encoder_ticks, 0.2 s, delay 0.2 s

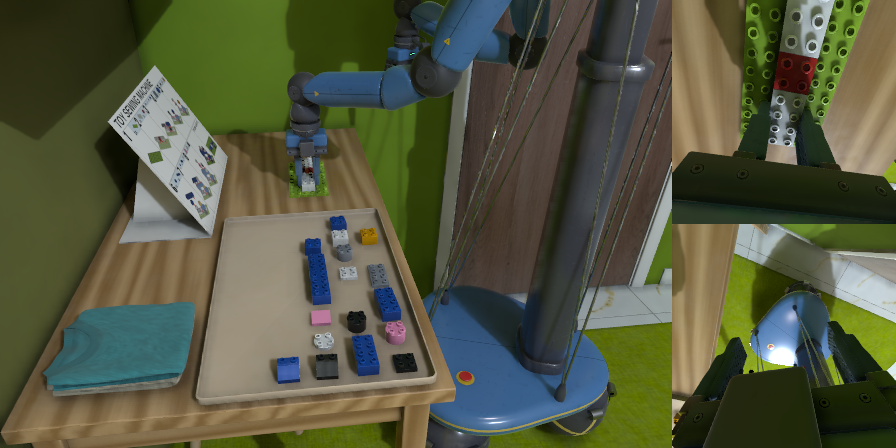R joints 12 -15 127 0 -112 27, 327 -266 157, 0 1 -100, -63 -78 0, 94. L joints -20 19 63 0 -83 128, 520 60 26, 0 0 -100, -95 -31 0, 30. Torso joints 747. Base. Camera 193 1153 574, 20 -84 -51, -98 -22 -2
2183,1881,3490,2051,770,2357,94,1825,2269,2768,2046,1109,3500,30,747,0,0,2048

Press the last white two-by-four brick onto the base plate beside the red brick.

2183,1882,3488,2051,770,2358,94,1825,2272,2759,2044,1112,3501,42,747,0,0,2048
